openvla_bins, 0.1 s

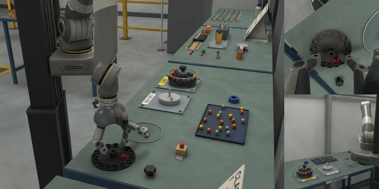R -101 186 1110, 4 90 44, 81 -29 51, 42, tips 0 -34 176, 30 124 157, 0 31 178, -30 124 157. Base. Camera 666, 0 -91 -41

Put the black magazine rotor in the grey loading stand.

128 131 130 128 128 128 70 128 128 128 128 128 128 128 128 128 128 128 128 128 128 128
